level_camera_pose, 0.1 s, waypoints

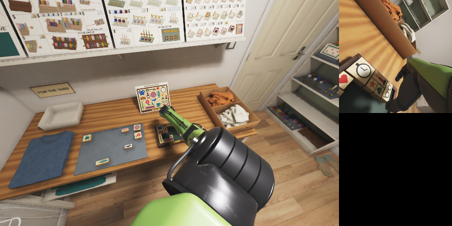R 95 752 487, 10 95 -30, 98 -4 20, 36, tips 15 12 125, 15 82 126, 6 43 73, -10 40 65. Base. Head -52 49. Camera 828, 0 75 66, 100 0 0
R524688372510595470598496520036t500500500i500500500m500500500r500500500 B500500500 E500500

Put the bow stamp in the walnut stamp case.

R521687373507598484600493505036t500501500i500501500 E501500
